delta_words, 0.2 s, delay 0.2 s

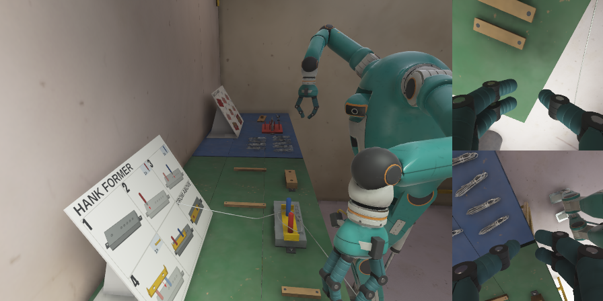R 380 303 1344, 0 100 0, 88 0 -47, 16, tips 0 -17 145, 12 16 147, -12 16 147. L 205 415 379, -12 98 -16, 97 15 17, 24, tips 0 21 146, 12 -20 147, -12 -20 147. Base. Camera 494, -1 33 94, 100 3 0

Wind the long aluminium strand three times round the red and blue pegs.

R right 0 open 1t500500500i500500500m500500500 L right 6 down 8 near 19 ccw 4 open 1t500499500i500500500m500500500 B500500500
